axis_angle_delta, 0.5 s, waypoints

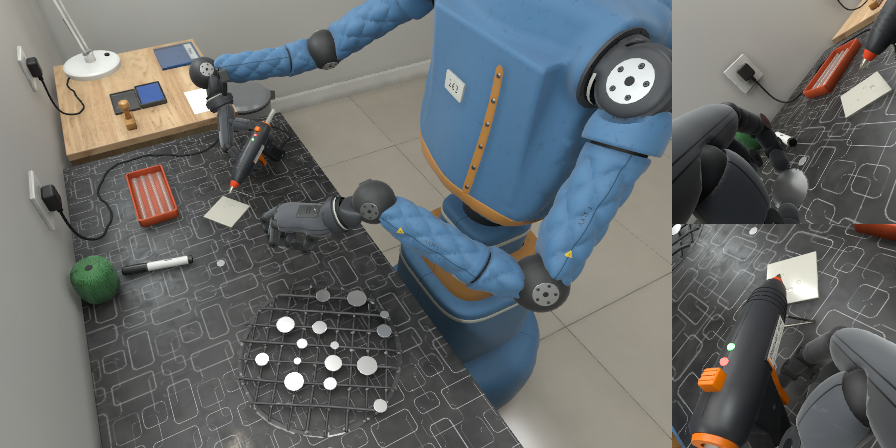R 485 -299 48, -73 45 -52, 69 45 -57, 38, tips 17 9 124, 27 83 125, 6 44 75, -13 40 67. L 555 17 71, 33 -15 -93, -74 56 -36, 16, tips 17 -23 108, 26 -67 109, 6 -45 65, -13 -42 58. Camera 724 588 749, -30 -62 -73, -90 44 0

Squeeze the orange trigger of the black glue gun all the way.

right position: 0.0 0.0 0.0; gripper: 3.4; thumb: 0.0 0.5 0.0; index: 0.0 0.1 0.0; middle: 0.0 0.0 0.0; ring: 0.0 0.0 0.0
left position: 0.0 0.0 0.0; gripper: 0.1; thumb: 0.0 -0.2 -0.1; index: 0.0 0.5 -0.2; middle: 0.0 0.0 0.0; ring: 0.0 0.1 0.0
